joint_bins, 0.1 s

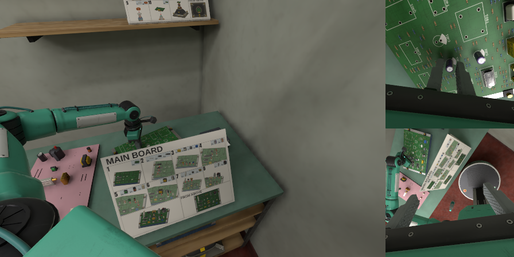R joints 146 5 -94 61 -38 103 -111, 459 76 1499, 8 18 -98, -4 -98 -19, 110. L joints 69 75 -88 92 84 -72 -39, 529 542 834, 0 0 -100, -84 -54 0, 21. Torso joints 642. Base. Camera 130 42 1442, 68 35 -65, 45 -89 0

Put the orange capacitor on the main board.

128 128 128 128 128 128 128 255 129 132 129 133 128 125 130 71 128 128 128 128
